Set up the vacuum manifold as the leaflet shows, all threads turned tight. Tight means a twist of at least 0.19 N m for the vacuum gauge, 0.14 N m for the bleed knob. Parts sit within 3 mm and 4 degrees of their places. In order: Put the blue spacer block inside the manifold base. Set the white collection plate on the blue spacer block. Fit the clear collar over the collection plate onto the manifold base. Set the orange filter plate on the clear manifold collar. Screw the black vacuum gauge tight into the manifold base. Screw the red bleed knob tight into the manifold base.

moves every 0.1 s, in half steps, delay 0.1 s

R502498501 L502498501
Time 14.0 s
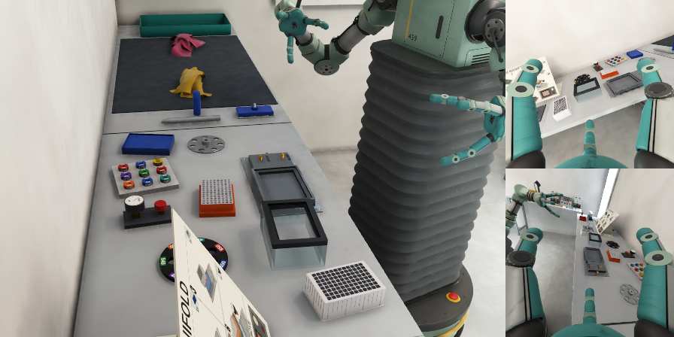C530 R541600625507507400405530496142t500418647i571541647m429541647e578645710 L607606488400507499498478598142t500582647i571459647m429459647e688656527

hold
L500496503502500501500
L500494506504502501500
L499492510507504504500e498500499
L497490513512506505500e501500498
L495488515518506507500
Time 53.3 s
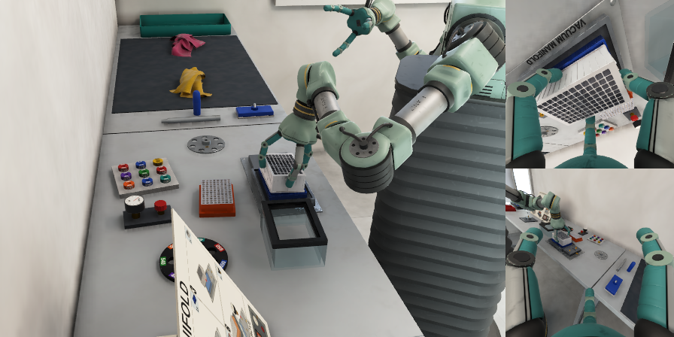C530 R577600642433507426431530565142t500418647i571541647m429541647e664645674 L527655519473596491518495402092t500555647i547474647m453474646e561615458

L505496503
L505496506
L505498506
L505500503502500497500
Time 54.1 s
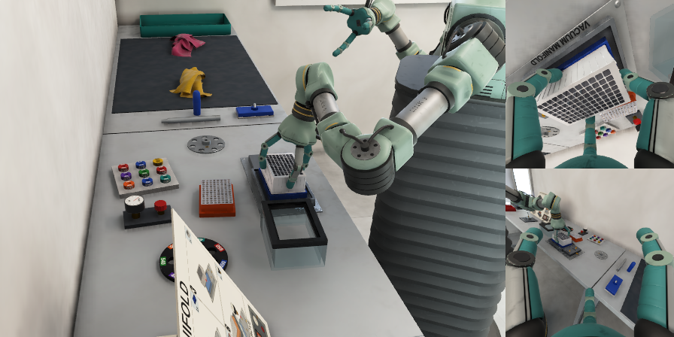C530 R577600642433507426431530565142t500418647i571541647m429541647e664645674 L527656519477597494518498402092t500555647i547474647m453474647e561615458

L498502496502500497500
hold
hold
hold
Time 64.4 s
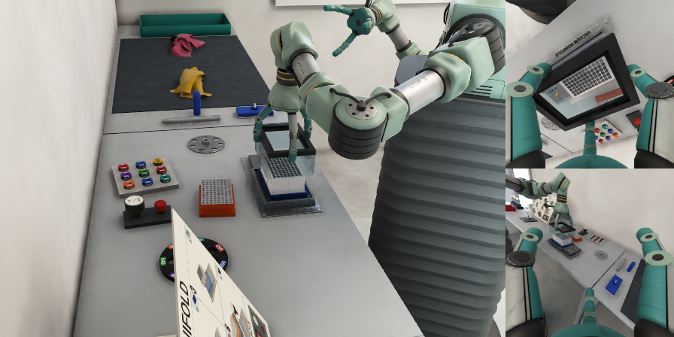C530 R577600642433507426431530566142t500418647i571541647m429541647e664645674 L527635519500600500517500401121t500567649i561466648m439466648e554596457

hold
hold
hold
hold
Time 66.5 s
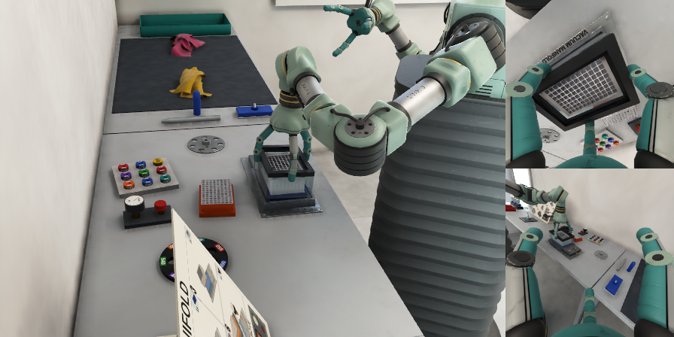C530 R577600642433507426431530565142t500418647i571541647m429541647e665645674 L527649518495600494517495402122t500567649i561466648m440465648e556605458

L505494503
L505494506t500490501
L505494506m536510500
L503498502504500498500
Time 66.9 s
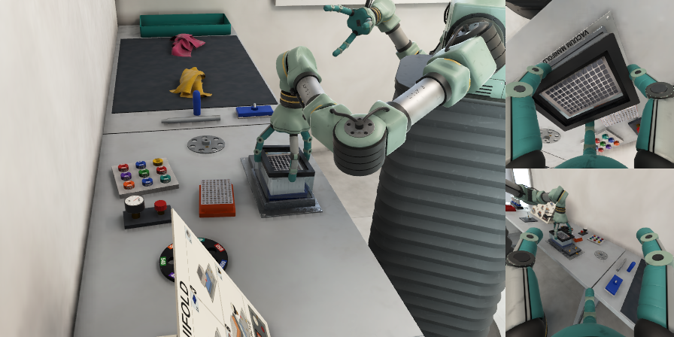C530 R577600642433507426431530566142t500418647i571541647m429541647e665645674 L528649519495600494517495402122t500567649i561465648m440465648e556605458

L501502498506500495500
L499504494507500493500m537509500
L497504493507500493500t500490501
L497502493506500495500
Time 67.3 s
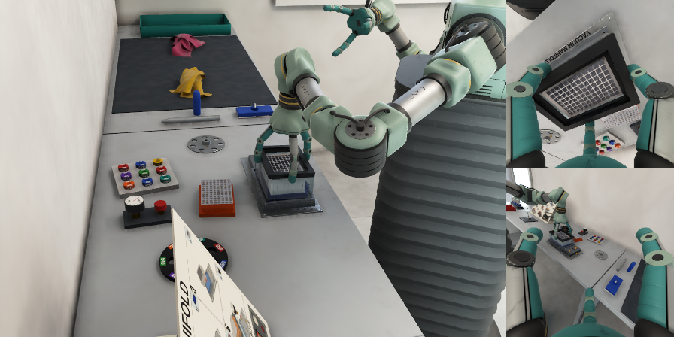C530 R577600642433507426431530565142t500418647i571541647m429541647e665645674 L527650519497600497517497402122t500567649i561466648m439465648e557606458

L497500493
L499498497t500491501
L501500498
Li462509500
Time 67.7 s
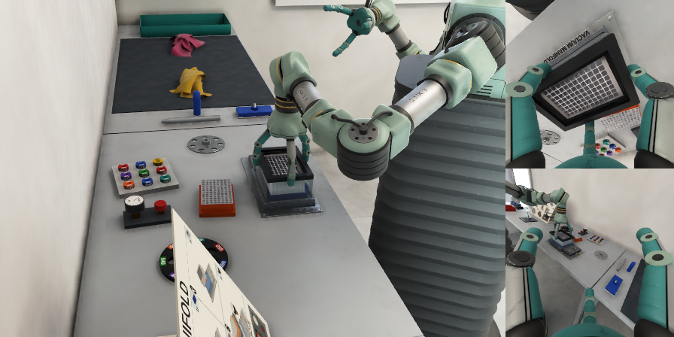C530 R577600642433507426431530566142t500418647i571541647m429541647e665645674 L527651518500600499517499401122t500567649i561465648m440465648e558607457

hold
Lm537509500
hold
Lt500492501
hold
Lm538508500
hold
hold
L503496499
hold
Lt500493501
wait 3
Li461508500
hold
L503498499t500495501i473508502m527508502
Lt500499500i492502501m508502501
L502500501t500501500i501500500m499499500
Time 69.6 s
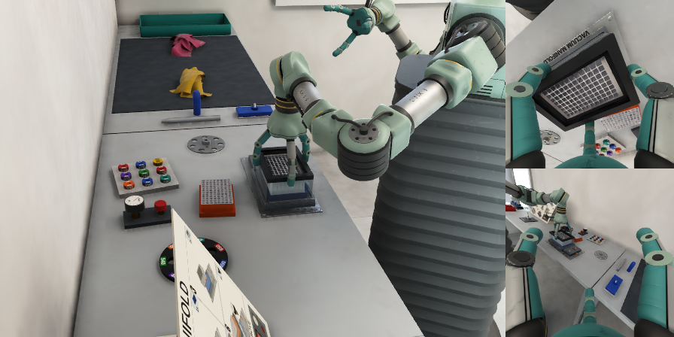C530 R577600642433507426431530565142t500418647i571541647m429541647e665645674 L527651518500600499517499401124t500568649i562465647m438465648e558607457

Lt500502500i502499500m498499500
Lt500503500i502498500m498498500
Lt500505500i503498501m497498501
Lt500507499i504497500m496497500
Li502499500
Lt500504499i501499499m499499499
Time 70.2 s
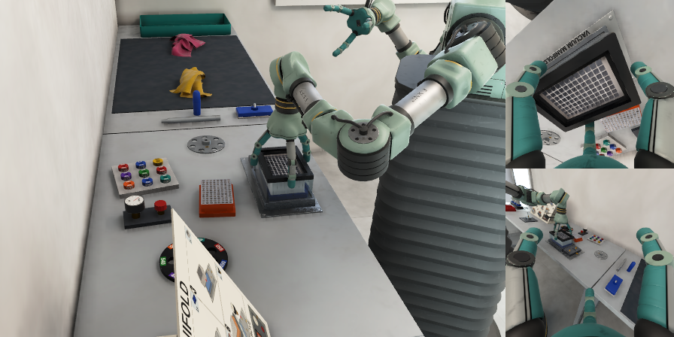C530 R577600642433507426431530565142t500418647i571541647m429541647e665645674 L527651518500600499517499401137t500575648i567462648m433461648e558607457

Lt500502499
L501492498
L501472498
L501446498
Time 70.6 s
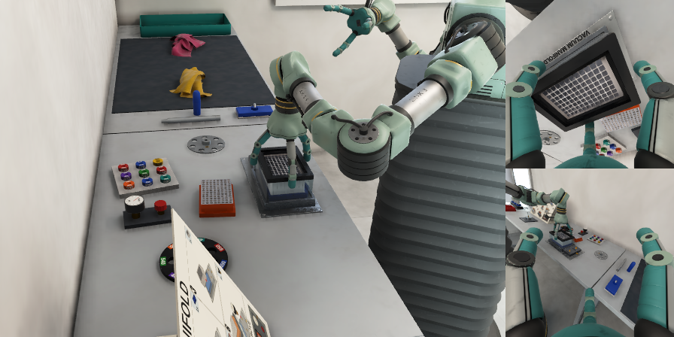C530 R577600642433507426431530565142t500418647i571541647m429541647e665645674 L527651518500600499517499401140t500578647i567461647m433461647e558607457

L501416498
L492402497
L466408489500502500500
L439432480500504500500
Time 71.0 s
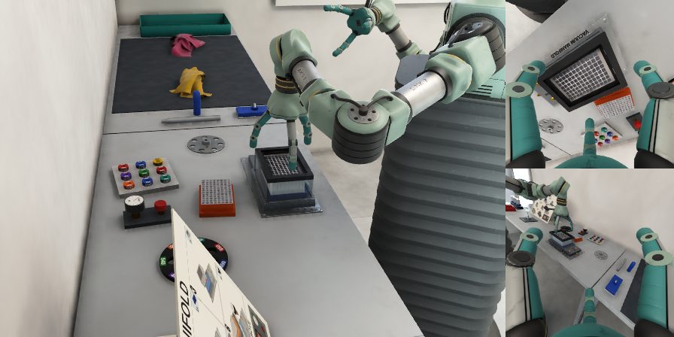C530 R577600642433507426431530566142t500418647i571541647m429541647e665645674 L526637517499600499517499401140t500578647i567461647m433461647e555598456

L414474470499506504500
L402512467499506512500
L398540465498506521500
L400548466498506528500
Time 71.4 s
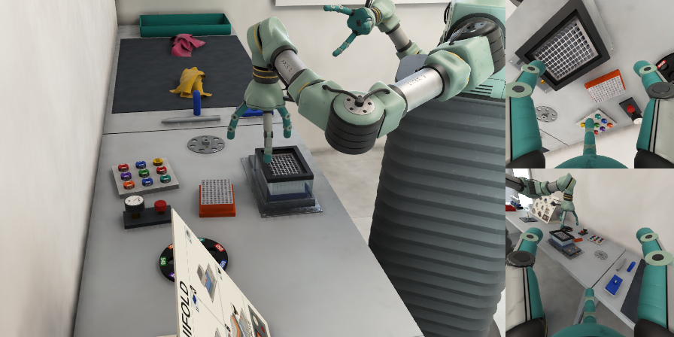C530 R577600642433507426431530566142t500418647i571541647m429541647e665645674 L510633513496600499514500401140t500578647i567461647m433461647e552594459

L409548470497506532500
L421544473497506532500
L438536477497504529500
L456528482499504523500
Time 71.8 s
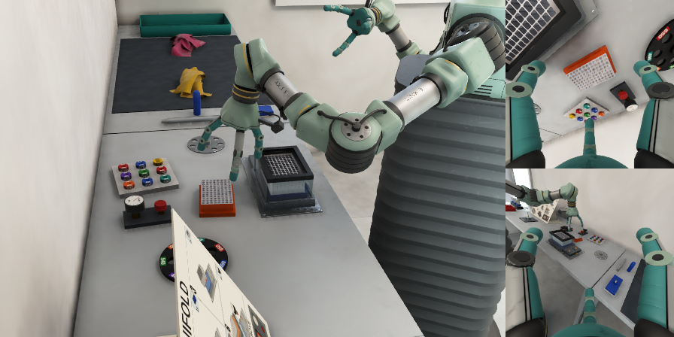C530 R577600642433507426431530566142t500418647i571541647m429541647e665645674 L493642507479598499510501400140t500578647i567461647m433461647e554606462

L476514489
L492504494500500507500
L500498500
hold
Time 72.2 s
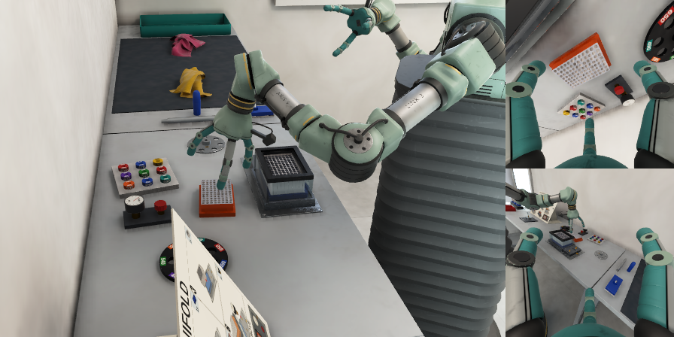C530 R577600642433507426431530566142t500418647i571541647m429541647e665645674 L488644506471596499509501400140t500578647i567461647m433461647e556612463

hold
hold
hold
L500502500500500493500t500495500i496502500m504502500
L496510499501502484500t500488500i490506500m510506500
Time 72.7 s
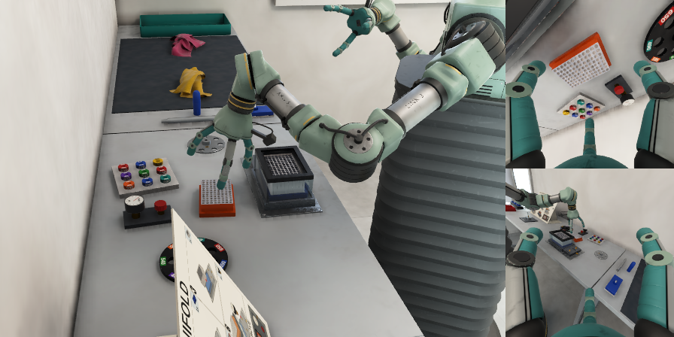C530 R577600642433507426431530565142t500418647i571541647m429541647e665645674 L488645506471596499509501400140t500578647i567461647m433461647e556612463

L491518499501502474500t500489500i490506500
L488524499503502468500t500492500i491505500m509505500
L488532499501502467500t500495500i496502500m503502500
L490540500501502467500t500496500i497502500m503502500
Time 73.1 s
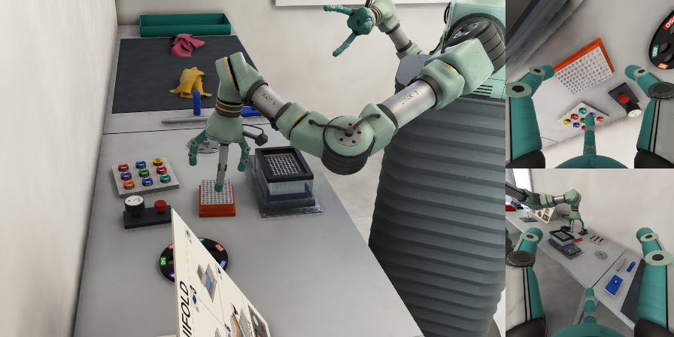C530 R577600642433507426431530566142t500418647i571541647m429541647e665645674 L487649506487599500508501400113t500565647i556468647m444468647e552610467

L496552499500500478500t500504500i496502500m504502500
L500558500501500488500t500496501i485509500m515509500
L503554499t500500499i499500500m500500499
L503542499t500489500i492505500m509505500
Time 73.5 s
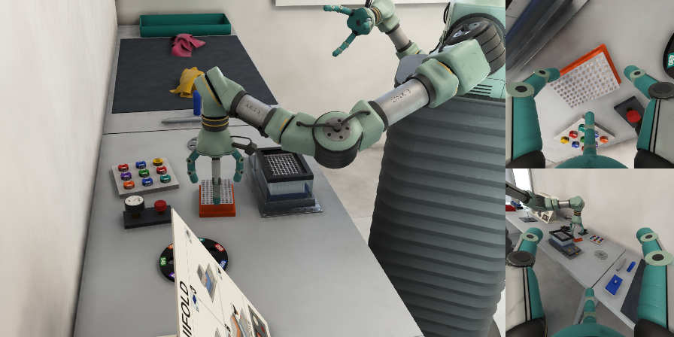C530 R577600642433507426431530566142t500418647i571541647m429541647e665645674 L486658506500600500508500400098t500562648i547473647m453473647e549611475

L503530499t500500499i507496499m494496499
L503522499m495497500
L503512499i507496500
Li503498500
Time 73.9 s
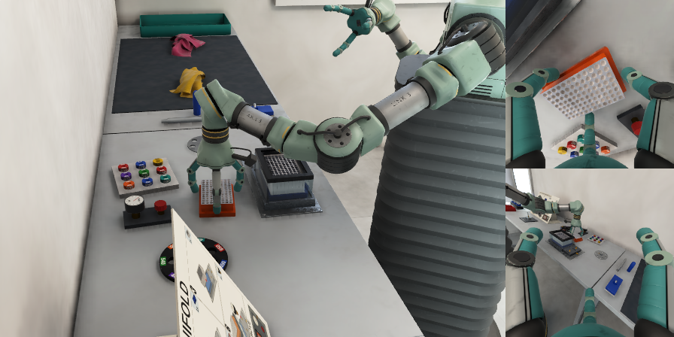C530 R577600642433507426431530566142t500418647i571541647m429541647e665645674 L486664506500600500507500400104t500561647i552470646m449470647e550615476

hold
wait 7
Lt500489500i493504500m506504500
Lt500486500i490506500m509506500
Li490506500m510506500
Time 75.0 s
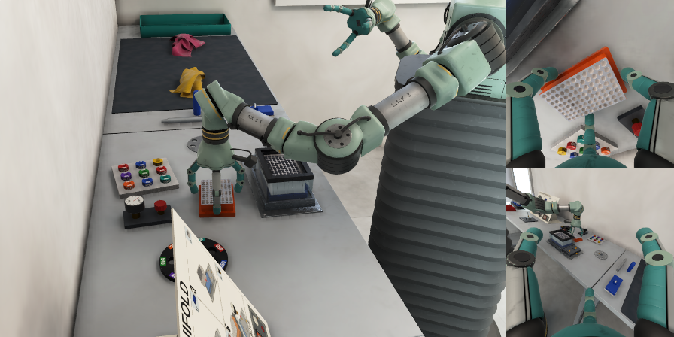C530 R577600642433507426431530565142t500418647i571541647m429541647e665645674 L486665506500600500508500400098t500555647i550471647m450471647e550615476

Li490506500m510506500
Li499500500m504502500
Lt500503500i493504499m507503499
Lt500496500i484508498m515508498
Lt500489498i477513495m522512495
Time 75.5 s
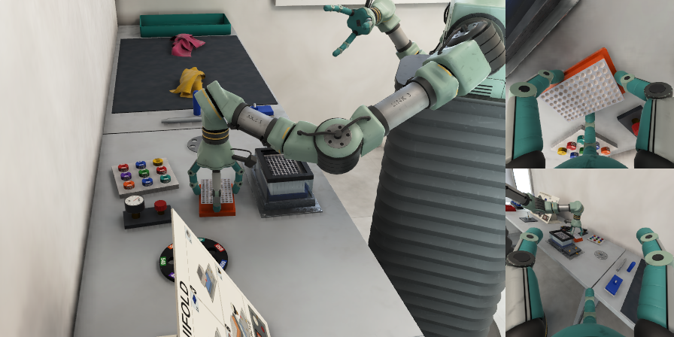C530 R577600642433507426431530565142t500418647i571541647m429541647e665645674 L486665506500600500508500400085t500550647i544475647m456475647e550615476

Li478510496m521510496
Lt500488499
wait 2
L503470499
L503442499
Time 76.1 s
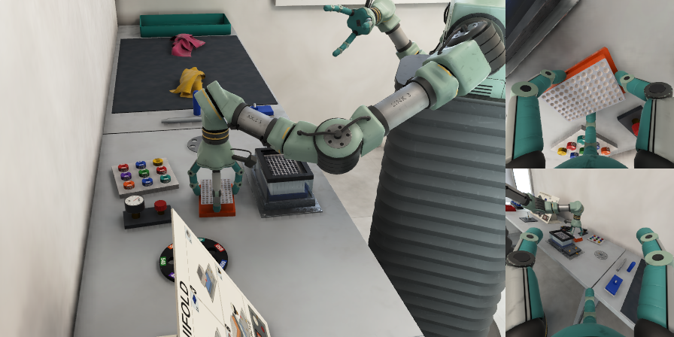C530 R577600642433507426431530565142t500418647i571541647m429541647e665645674 L486665506500600500508500400081t500549647i543477646m457478647e550615476

L507406500501500503500
L518390505499498504500
L541386511500496514500
L569400520501496520500
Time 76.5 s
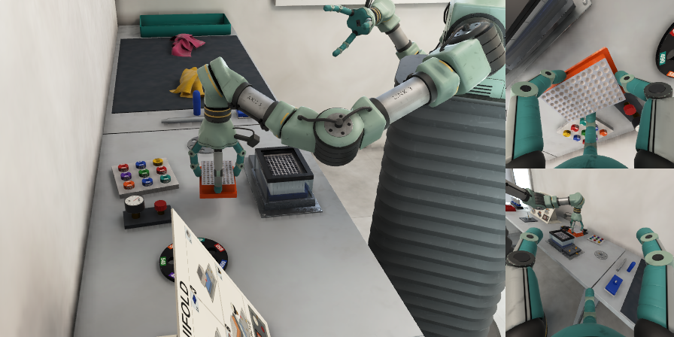C530 R577600642433507426431530565142t500418647i571541647m429541647e665645674 L487649506498600500508500400081t500549647i543477646m457478647e548608473

L597428528500494524500e535474427
L616452535499492523500e536480437
L624468541497492512500e522474457
L622474542496492499500
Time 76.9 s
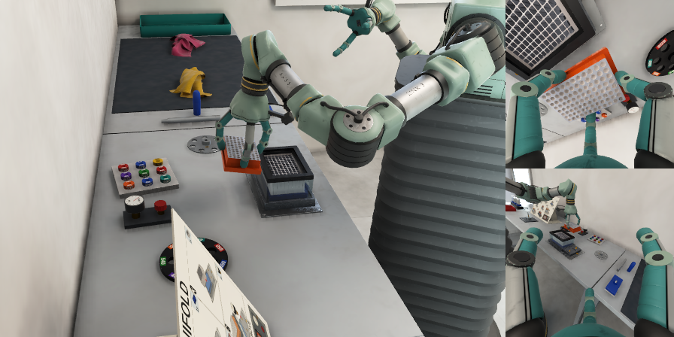C530 R577600641433507426431530565142t500418647i571541647m429541647e665645674 L504637511483598498512501401081t500549647i543477646m457478647e553602460

L616478540493490486500
L605488535491490477500
L574508523494494481500
L540524513496498488500
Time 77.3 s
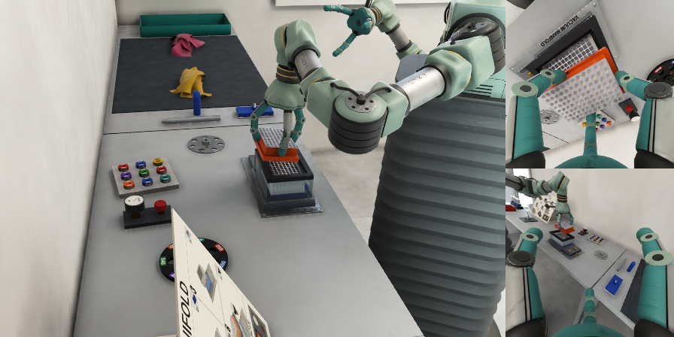C530 R577600642433507426431530565142t500418647i571541647m429541647e665645674 L524634518490599493517495402081t500549647i543477646m457478647e553593457

L514526505
L504512501
L503502499501500498500
hold
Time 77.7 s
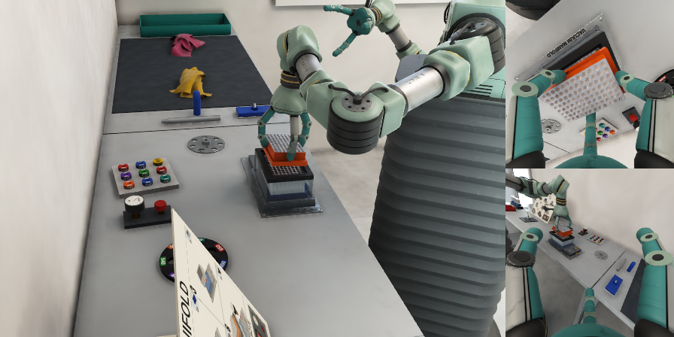C530 R577600642433507426431530565142t500418647i571541647m429541647e665645674 L527638518493599492517493402081t500549647i543477646m457478647e553594458

hold
L502504501
L502510501500498500500i480510496
L502514501
L503512499
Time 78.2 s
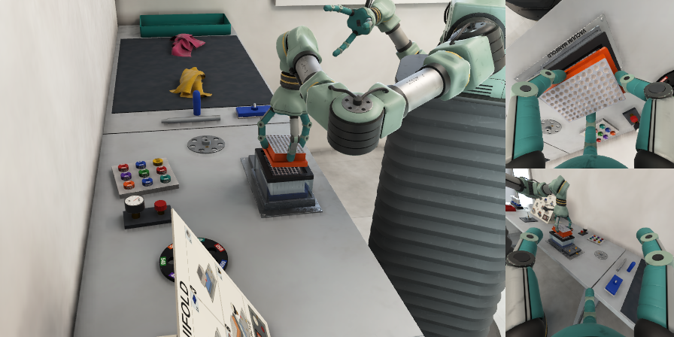C530 R577600642433507426431530565142t500418647i571541647m429541647e665645674 L527639519494600492518493402081t500549647i543477646m457478647e553595458

L503512499
L503510499
L502506501
hold
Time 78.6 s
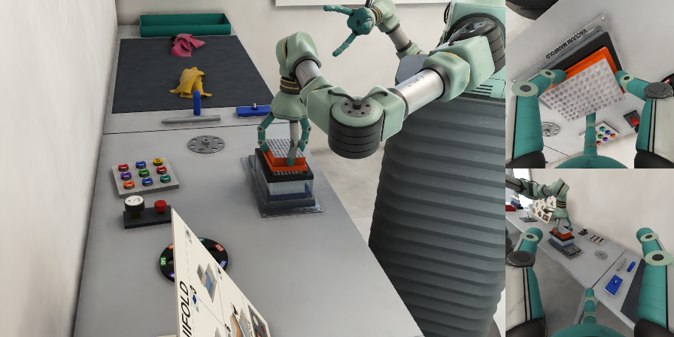C530 R577600642433507426431530565142t500418647i571541647m429541647e665645674 L527642519494600492518493402081t500549647i543478646m457478647e553597458

L503498502
L505498503
L508498506
L507498507
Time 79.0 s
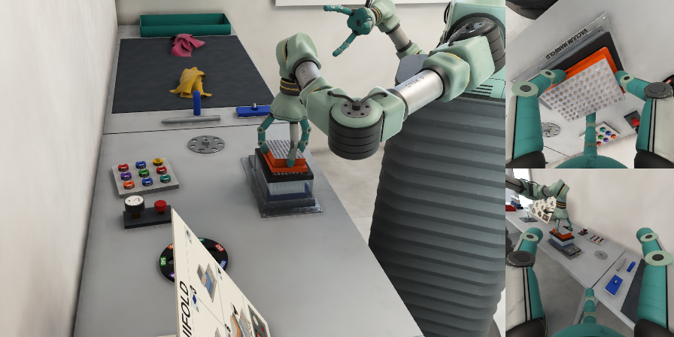C530 R577600642433507426431530565142t500418647i571541647m429541647e665645674 L527642519494600492518493402081t500549647i543478646m457478647e553597458

L505500503504500498500e501516506
L500502500509500494500e507518497
L498506496511500491500
L499506494511500491500
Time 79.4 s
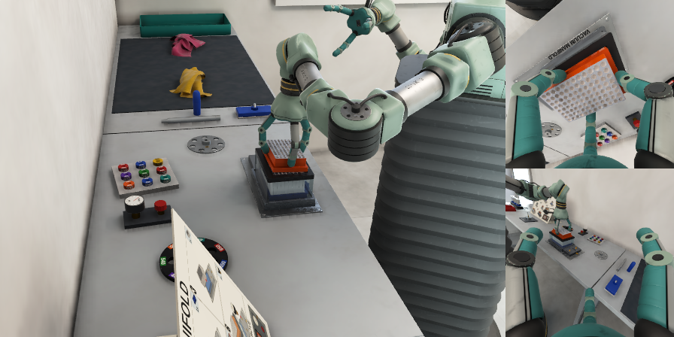C530 R577600642433507426431530565142t500418647i571541647m429541647e665645674 L527643520495600494518495402082t500549647i543478646m457478647e553599459

L497504493507500493500
hold
L498500496
L501500498
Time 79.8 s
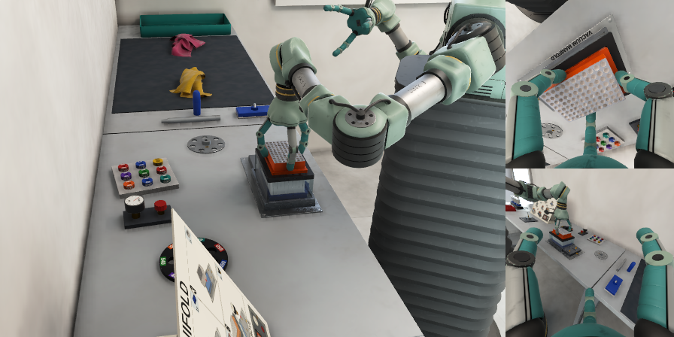C530 R577600642433507426431530566142t500418647i571541647m429541647e664645674 L527644519500600499518499402081t500549647i543478646m457478647e555600457

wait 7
L501500498
hold
hold
Lt500491499i484507498m515507498
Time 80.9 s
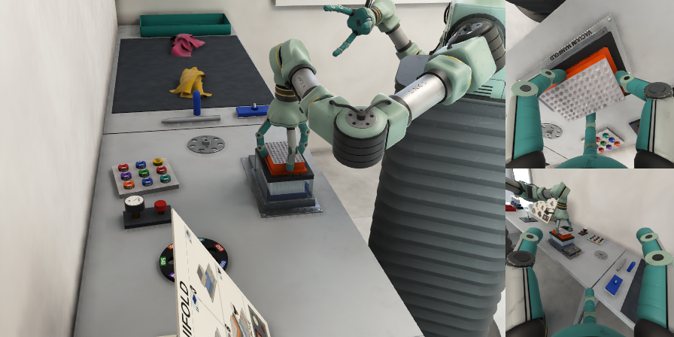C530 R577600642433507426431530565142t500418647i571541647m429541647e664645674 L527644519500600499518499402081t500549647i543478646m457478647e555601457

Lt500497500i495502500m505502500
Lt500501500i501500500m499500500
L503500499t500502500i502499500m498499500
Lt500503500i502499500m498498500
Lt500504500i503498500m497498500
Lt500506500i505495500m495495500
hold
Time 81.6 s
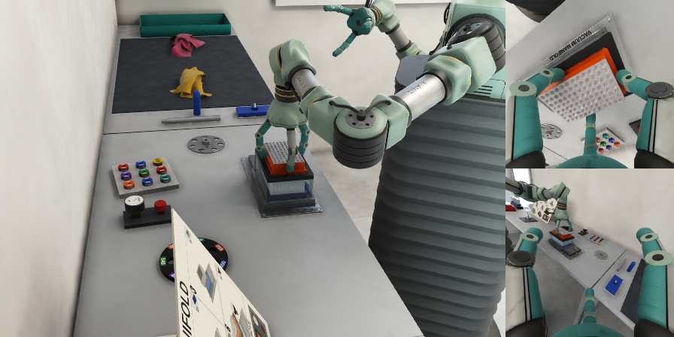C530 R577600642433507426431530565142t500418647i571541647m429541647e664645674 L527645519500600499518499402089t500553647i546476647m454476647e555601457

hold
Li501498500
L501494498i500499500
L501472498
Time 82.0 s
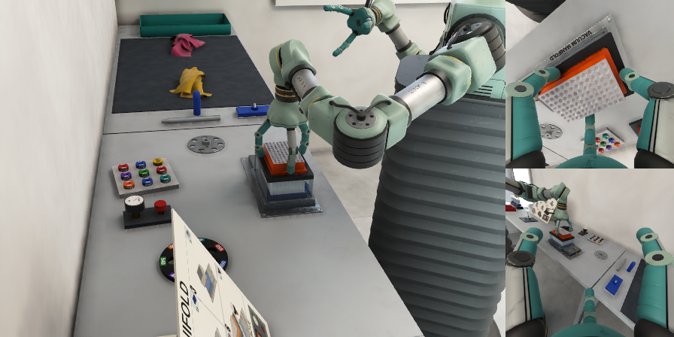C530 R577600642433507426431530565142t500418647i571541647m429541647e664645674 L527645519500600499518499402099t500557647i550472647m450472647e555601457

L499448494499498502500
L489424478499492509500
L475420454500484517500
L459444426501474527500e534474453
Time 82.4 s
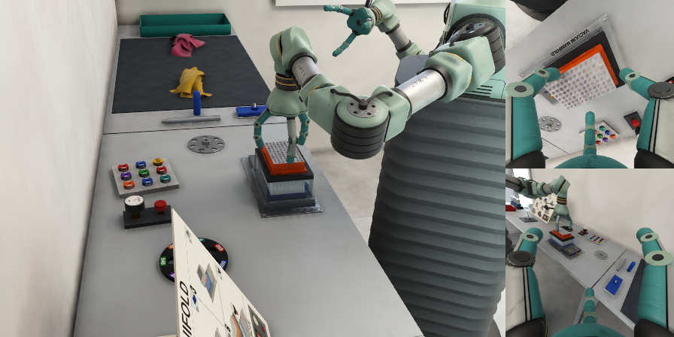C530 R577600642433507426431530565142t500418647i571541647m429541647e664645674 L525636517498600499521499402099t500557647i550472647m450472647e554595456

L448476406502468533500e553500444
L441502395501464534500
L439512391499464533500
L436516391499464530500
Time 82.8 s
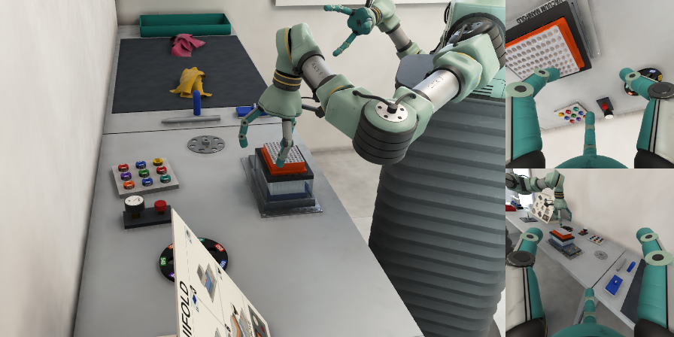C530 R577599642433507426431530565142t500418647i571541647m429541647e665645674 L515631500479598497539506408099t500557647i550472647m450472647e563592446

L437518394501464527500
L437518394503464521500
L438518395502464518500
L438520395504464515500
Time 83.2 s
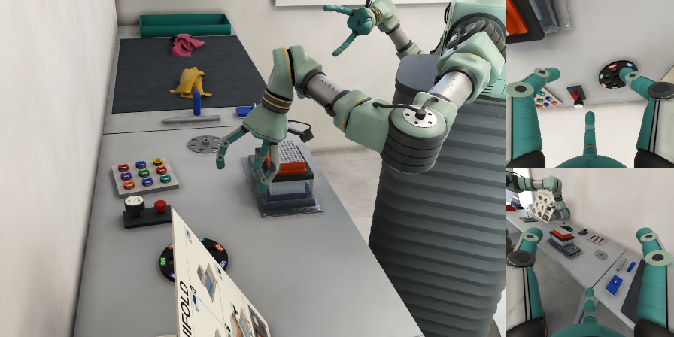C530 R577600642433507426431530565142t500418647i571541647m429541647e665645674 L503635481466594491557514419099t500557647i550472647m450472647e572592438

L438522395505464513500
L440522399505466511500
L445520407504468508500
L456516429503474507500
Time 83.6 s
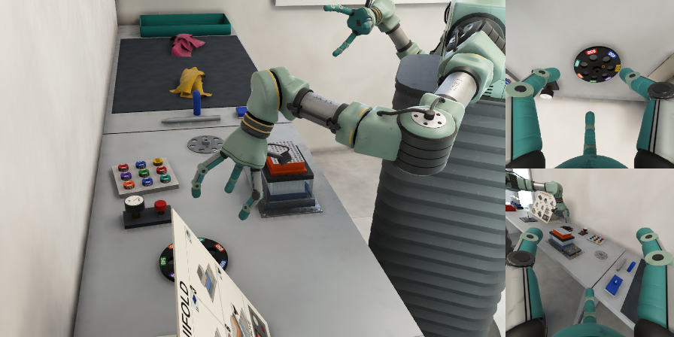C530 R577600641433507426431530566142t500418647i571541647m429541647e665645674 L491639462461591486572521434099t500557647i550472647m450472647e576591436

L470512448502482504500
L485504473501490503500
hold
hold
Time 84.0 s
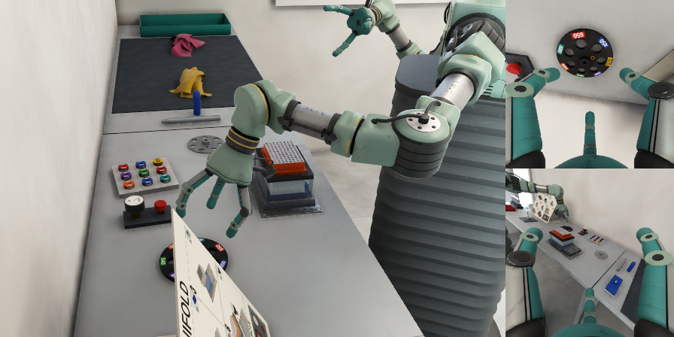C530 R577600641433507426431530566142t500418647i571541647m429541647e665645674 L485642453461591483578523442099t500557647i550472647m450472647e574593437

L503496502
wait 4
L503496502
hold
hold
L502496501
hold
hold
B500503496
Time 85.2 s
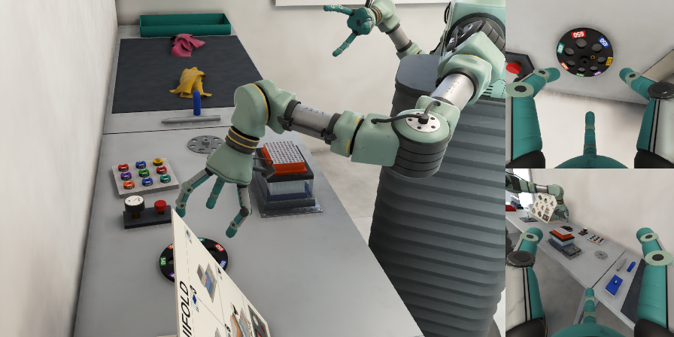C530 R577600641433507426431530566142t500418647i571541647m429541647e665645674 L485642453461591483579523443099t500557647i550472647m450472647e574593437

B501511484
B502523466
B503535449
B503543437
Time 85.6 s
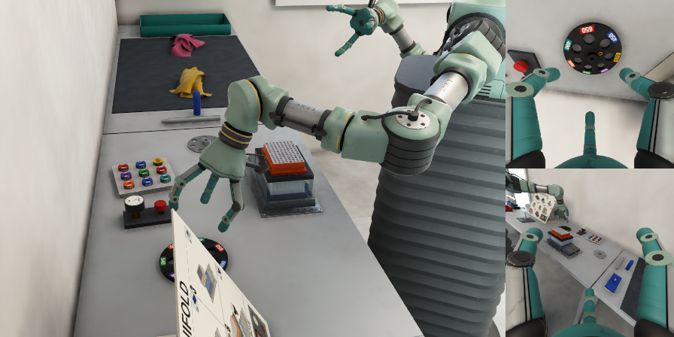C530 R579600642430507429434530568142t500418647i571541647m429541647e668645670 L480641458460590484576523439099t500557647i550472647m450472647e567593437

B504547431
B504548430
B504544435
L504494506 B503536446
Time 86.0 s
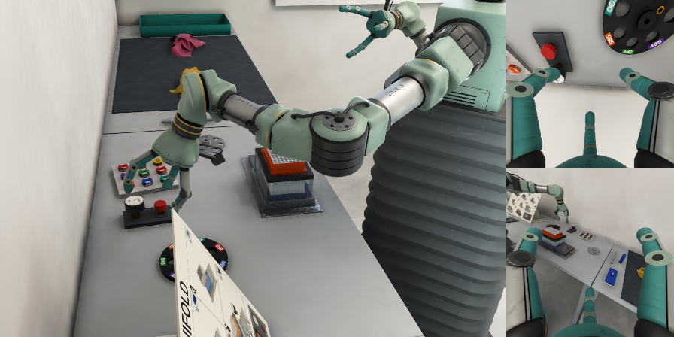C530 R587599636418507443448530580142t500418647i571541647m429541647e680645648 L455642474458591493563523426099t500557647i550472647m450472647e537594439

B503525462
B501513480
hold
hold
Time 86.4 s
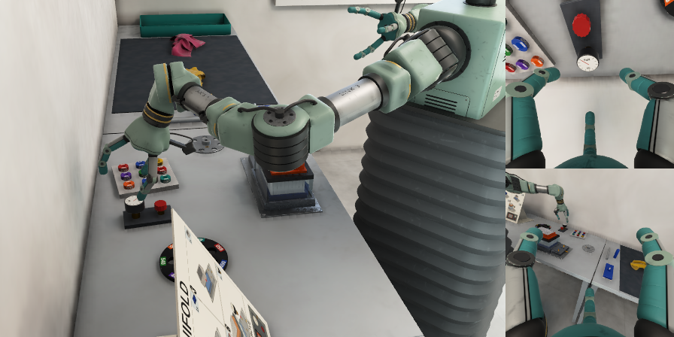C530 R591599633412508454458530585142t500418647i571541647m429541647e686645634 L441642488458591498554523419099t500557647i550472647m450472647e519593443

hold
hold
hold
hold
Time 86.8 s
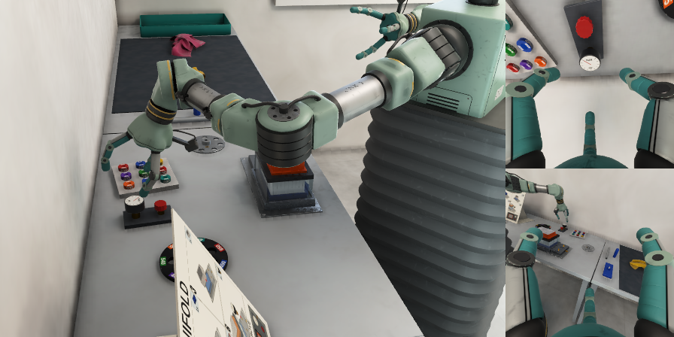C530 R593600634412507453457530585142t500418647i571541647m429541647e686645634 L442641488457590497554523419099t500557647i550472647m450472647e519593443

hold
hold
hold
hold
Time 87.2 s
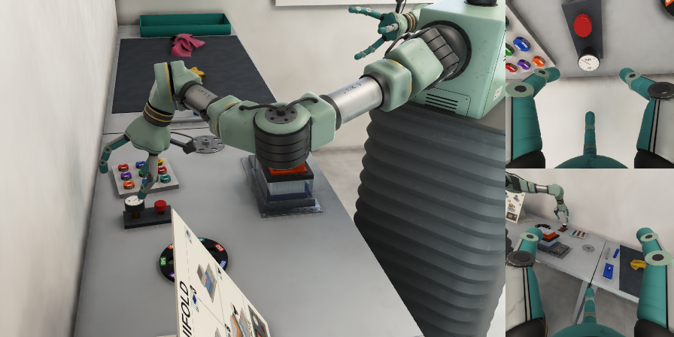C530 R592599633412507453457530585142t500418647i571541647m429541647e685645634 L441642488458591498554523419099t500557647i550472647m450472647e519593443

hold
L501512502
L501524504
L503522505
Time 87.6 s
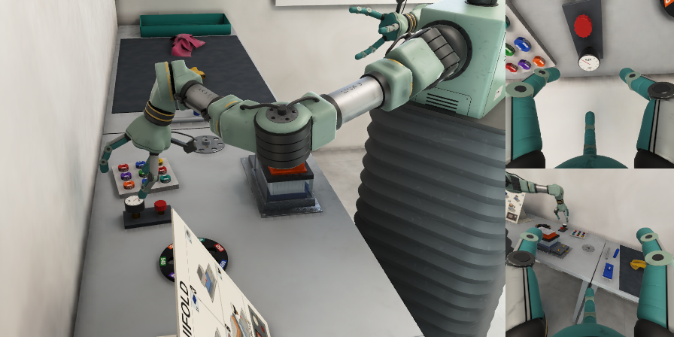C530 R592600634412507453457530585142t500418647i571541647m429541647e686645634 L441642488458591498554523419099t500557647i550472647m450472647e519594443

hold
hold
hold
L502496500
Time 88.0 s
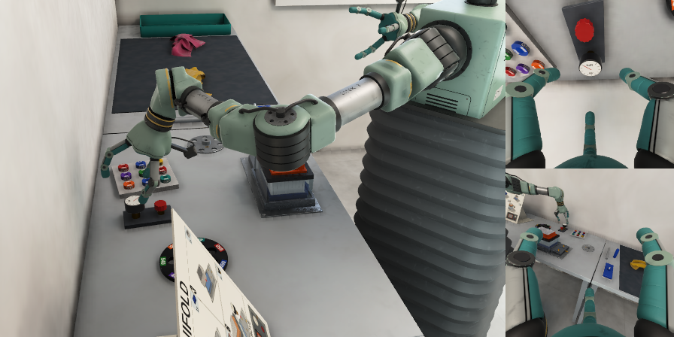C530 R592600634412507453457530585142t500418647i571541647m429541647e686645634 L441645489458591497554523419099t500557647i550472647m450472647e519595443

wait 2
L502498499503502495500t500492500i492504500m508504500
L500498498507502487500t500488500i489506500m511505500
L499498498512502478500i489506500m511506500
L499498498513502472500t500493500i490506500m510506500
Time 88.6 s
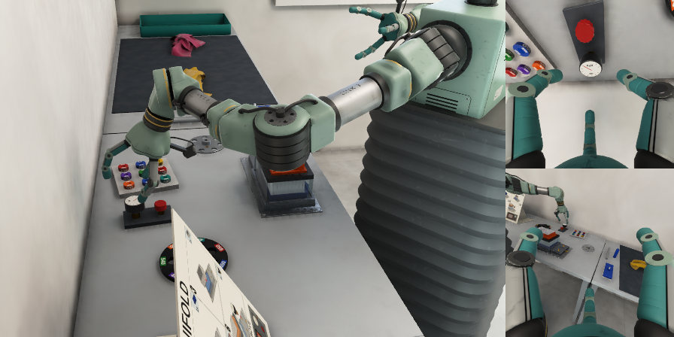C530 R592600634412507453457530585142t500418647i571541647m429541647e686645634 L441645488460592499554523419086t500551647i544475647m456475647e519595444

L497496497516504469500t500491500i496502500m504503500
L497500497517504467500t500495500i496502500m504503500
L499512498516504471500t500495500i496502500m504502500
L500530500512502476500t500496499i494504499m507503499
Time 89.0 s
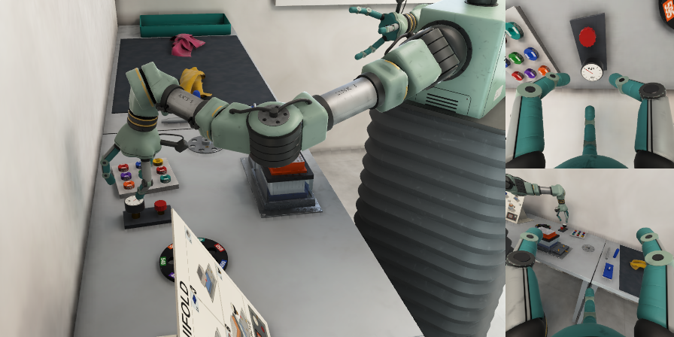C530 R592600634412507453457530585142t500418647i571541647m429541647e686645634 L441646488478597509557520420067t500540647i536479647m464480647e515596449

L502544500506502485500t500498500i498501500m502501500
L502550499
L504544499500500498500
L502536499
